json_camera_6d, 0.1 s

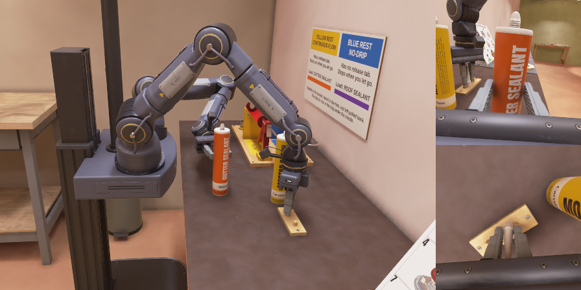R 201 175 1007, -4 93 36, 40 -31 86, 18. L 8 30 1118, 29 35 -89, -96 7 -28, 48. Base. Camera 559, 4 -93 -36
{"right": {"position": [0.201, 0.175, 1.007], "rotation": [-0.918, -0.176, 0.356, 0.395, -0.314, 0.864], "gripper": 0.018}, "left": {"position": [0.008, 0.030, 1.118], "rotation": [0.036, -0.934, -0.356, -0.957, 0.070, -0.280], "gripper": 0.048}, "base": [0.000, 0.000, 0.000]}

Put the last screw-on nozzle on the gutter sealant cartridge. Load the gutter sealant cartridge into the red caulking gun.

{"right": {"position": [0.202, 0.162, 1.002], "rotation": [-0.918, -0.175, 0.357, 0.395, -0.314, 0.863], "gripper": 0.015}, "left": {"position": [0.008, 0.030, 1.118], "rotation": [0.034, -0.934, -0.355, -0.957, 0.072, -0.279], "gripper": 0.042}, "base": [0.000, 0.000, 0.000]}
